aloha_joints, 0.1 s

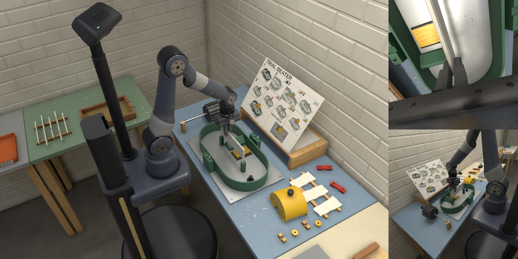R joints 0 23 108 0 48 90, 409 1 145, 0 0 -100, -100 -1 0, 7. Torso joints 533. Base. Camera -162 -988 1212, 28 69 -67, 90 -43 -7
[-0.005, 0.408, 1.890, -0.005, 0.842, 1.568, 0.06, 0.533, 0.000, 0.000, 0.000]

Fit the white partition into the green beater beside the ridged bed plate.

[0.006, 0.418, 1.893, -0.005, 0.830, 1.553, 0.00, 0.533, 0.000, 0.000, 0.000]
